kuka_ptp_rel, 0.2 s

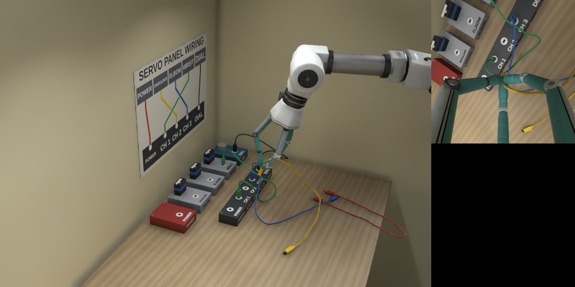R joints -20 113 37 84 -79 75 21, 651 -490 915, 31 -7 -95, -93 20 -32, 1, tips 0 -7 200, 6 4 199, -6 4 199. Torso joints 170. Base. Camera 523 706 1587, 19 -87 -46, -98 -22 1

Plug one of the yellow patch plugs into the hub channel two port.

PTP_REL {A1 -8.93, A2 7.38, A3 0.59, A4 -17.14, A5 8.76, A6 4.15, A7 -11.48}
GRIP(0.0)
